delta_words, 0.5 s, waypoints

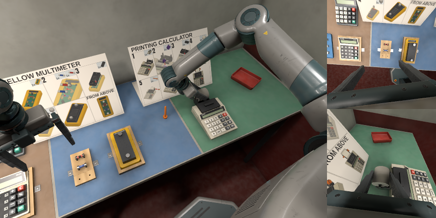R 202 732 650, 64 71 28, 41 0 -91, 57. L -336 538 238, 0 100 0, 80 0 60, 128. Base. Camera 792, 1 80 60, 100 -1 0

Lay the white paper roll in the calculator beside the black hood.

R down 4 close 10 L right 0 tipaway 0 B500500500
